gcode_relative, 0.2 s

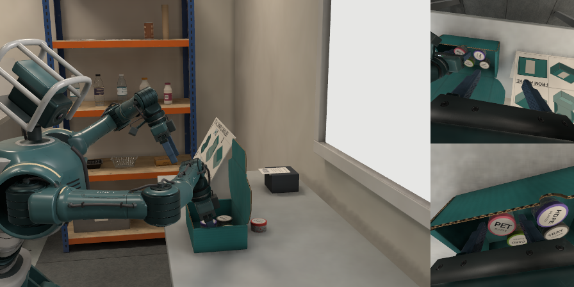R 514 -11 829, 28 0 -96, 0 100 0, 66. L 419 193 1021, 40 -7 -91, 13 99 -1, 85. Base. Camera 315 -1360 1414, 15 96 -22, 99 -16 -1

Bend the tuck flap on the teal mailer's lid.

T1 G91 G1 X-2.3 Y-0.4 Z24.1
T2 G91 G1 X7.5 Y-5.4 Z2.6 A-4.3 B1.4 C2.3 S84.7
